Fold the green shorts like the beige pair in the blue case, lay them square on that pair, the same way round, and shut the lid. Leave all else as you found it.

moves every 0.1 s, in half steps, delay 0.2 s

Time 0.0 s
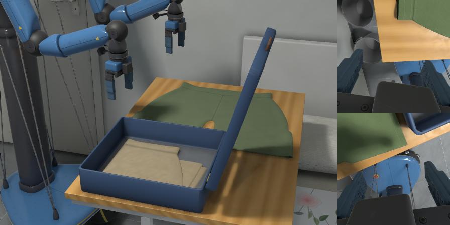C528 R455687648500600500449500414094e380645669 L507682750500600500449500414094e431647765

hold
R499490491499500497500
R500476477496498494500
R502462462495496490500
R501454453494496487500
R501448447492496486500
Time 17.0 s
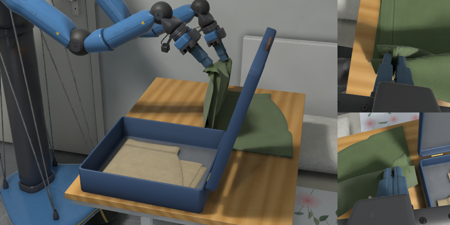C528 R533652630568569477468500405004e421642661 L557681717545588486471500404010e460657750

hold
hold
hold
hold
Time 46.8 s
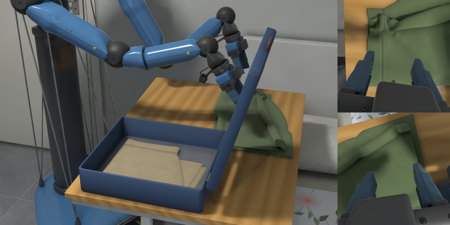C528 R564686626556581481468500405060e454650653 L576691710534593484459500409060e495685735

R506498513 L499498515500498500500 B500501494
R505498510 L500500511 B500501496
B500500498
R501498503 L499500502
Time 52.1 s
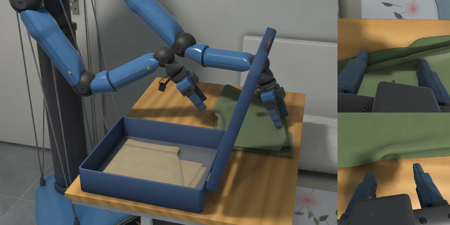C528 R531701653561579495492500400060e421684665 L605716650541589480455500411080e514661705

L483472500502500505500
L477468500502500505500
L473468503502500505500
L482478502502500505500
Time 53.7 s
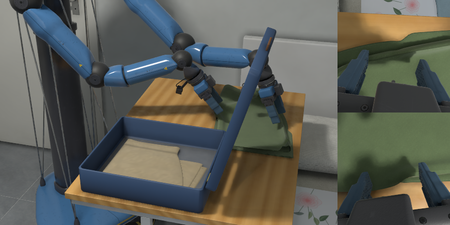C528 R548708661561579495492500400076e433676668 L601712648538591482458500409077e513661704

R513532505 L503520499
R507530503 L503516499
R504526501 L500514500
R500514500 L500508500
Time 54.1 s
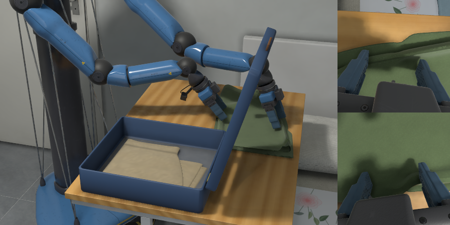C528 R552715662561579495492500400076e436673668 L602717647538591482458500409077e514659703

R499504502
L500498500501500498497
R500500500 L500498500500500500496
L498500499500500500509
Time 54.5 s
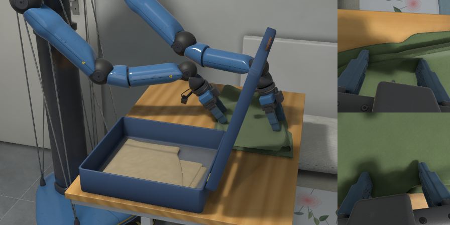C528 R552718662561579495492500400076e436673668 L602719647538591482458500409077e514659703

hold
hold
L500498500
hold
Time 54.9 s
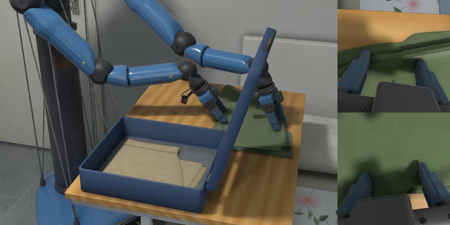C528 R552718662561579495492500400076e436673668 L602719647539591482458500409073e514659703

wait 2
R500502500 L500504500
R500506500 L500506500
R503508499 L500506500
R503508499 L500508500
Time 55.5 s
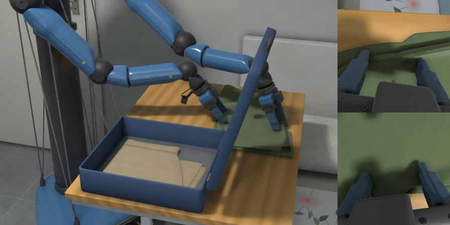C528 R552718662561579495492500400076e436673668 L602719647538591482458500409076e514659703

L500508500
hold
hold
R500508500502500501494 L500508500499500502494
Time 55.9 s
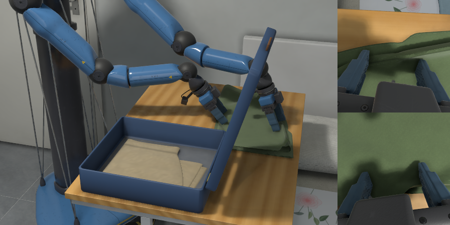C528 R552719662562578495492500400076e437673668 L602720647539590482458500409075e514659703

hold
R500508500499500502500
hold
hold
hold
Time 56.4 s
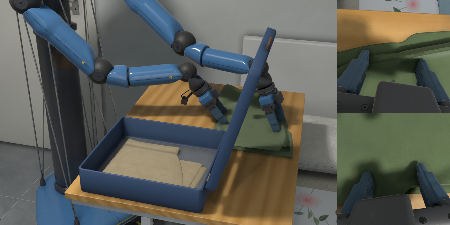C528 R552719662562578495492500400070e436673668 L602720647539590482458500409075e514658703

R501508498502500501495 L500508500502500501495
hold
R501508498499500502500
hold
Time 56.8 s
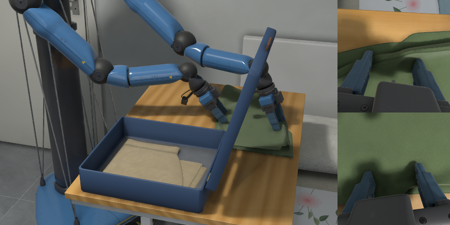C528 R553719662562578495492500400065e437673668 L602720647539591482458500409065e515658703

R500508500499500502494 L499508502500500500494
hold
hold
hold
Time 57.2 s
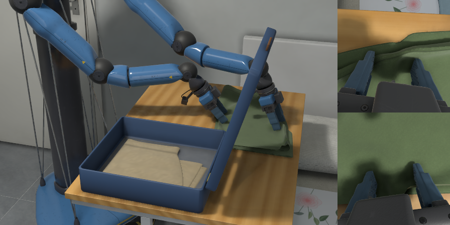C528 R553719662562578495492500400060e437673668 L602720647539590482458500409059e514659703

R500508500502500501495 L500508500499500502496
hold
R501508498499500502500 L499508502502500501500
hold
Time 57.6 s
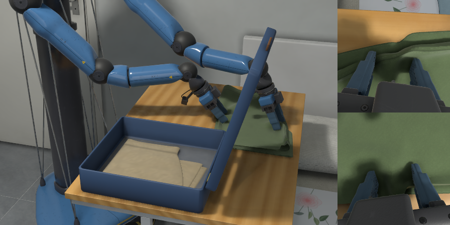C528 R553719662562578495492500400055e437673668 L602720647539590482458499409056e514659703

R500508500499500502494 L500508500502500501494
hold
hold
hold
